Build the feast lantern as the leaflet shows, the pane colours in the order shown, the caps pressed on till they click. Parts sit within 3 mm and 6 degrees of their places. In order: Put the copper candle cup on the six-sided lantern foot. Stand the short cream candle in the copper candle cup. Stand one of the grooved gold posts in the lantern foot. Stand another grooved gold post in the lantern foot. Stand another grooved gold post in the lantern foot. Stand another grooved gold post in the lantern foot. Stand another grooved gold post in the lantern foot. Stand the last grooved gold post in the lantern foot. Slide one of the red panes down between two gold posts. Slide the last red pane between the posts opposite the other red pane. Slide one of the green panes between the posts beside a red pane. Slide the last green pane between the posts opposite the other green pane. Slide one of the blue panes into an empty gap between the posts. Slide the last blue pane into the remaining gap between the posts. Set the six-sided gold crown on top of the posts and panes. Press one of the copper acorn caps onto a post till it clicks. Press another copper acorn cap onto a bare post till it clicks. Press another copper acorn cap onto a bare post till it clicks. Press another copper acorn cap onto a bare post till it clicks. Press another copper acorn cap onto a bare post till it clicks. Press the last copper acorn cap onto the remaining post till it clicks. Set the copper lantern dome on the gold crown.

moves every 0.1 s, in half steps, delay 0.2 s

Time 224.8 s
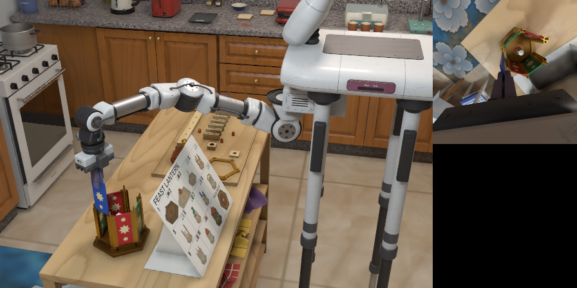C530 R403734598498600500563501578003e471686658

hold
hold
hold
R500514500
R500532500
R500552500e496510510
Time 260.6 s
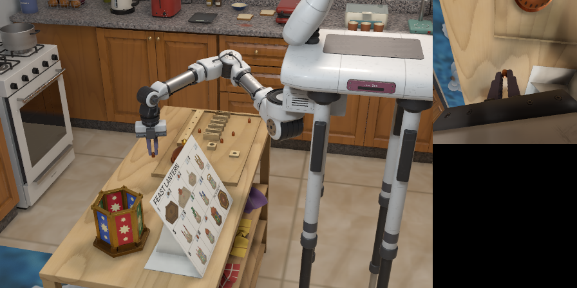C530 R433759687499600500600500508011e509692742

R474472400500486500500
R474472400498488501500
R474472400499488503500
R474474400501486502500
R476474400500486500500
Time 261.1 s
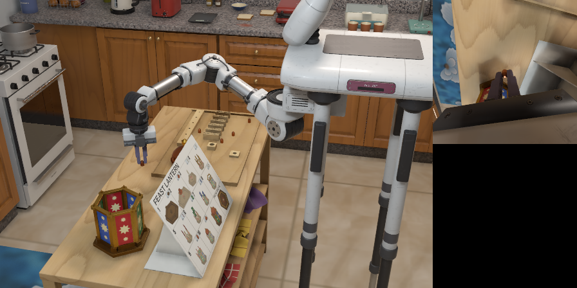C530 R427751660499600500598501520011e492690727

R476474400500488500500
R474474400501488502500
R474474400501486502500
R474474398498486501500
R474476398498488501500
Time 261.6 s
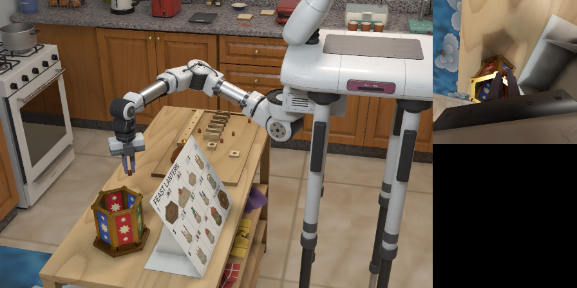C530 R420744633499600500595501532011e478688706

R474482398501488502500
R473490397501486502500
R474500398501486502500
R477520412501490502500
R482538430499492503500
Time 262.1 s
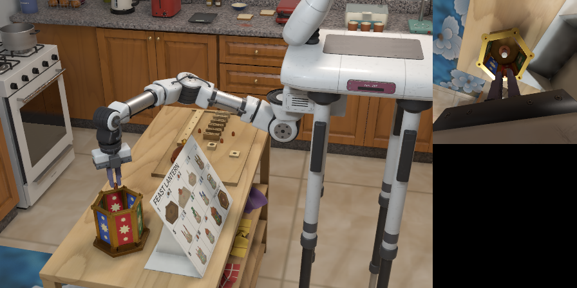C530 R413739605499600500590501543011e470689679

R487544458498494501500
R495536483
R498520496
hold
hold
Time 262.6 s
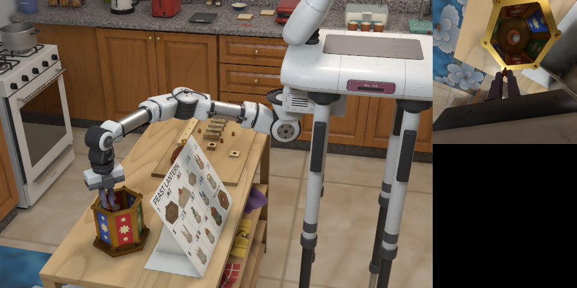C530 R410748592499600500588501548011e467695662

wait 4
R502508499502500499500
R504514498
R502518499
R500516500
R500518500
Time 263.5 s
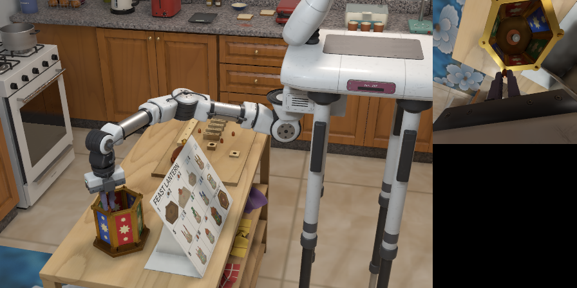C530 R410750592499600501588501548011e467696662

R500520500
R500520500
R500526500
R500528500
hold
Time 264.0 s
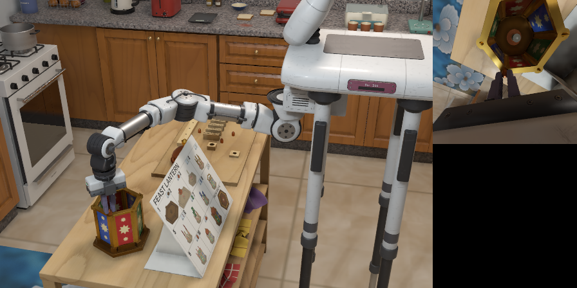C530 R410753592498600500588501548011e467698663

hold
R498518501
R498510501
R500502500
R500494500
R500492500
hold
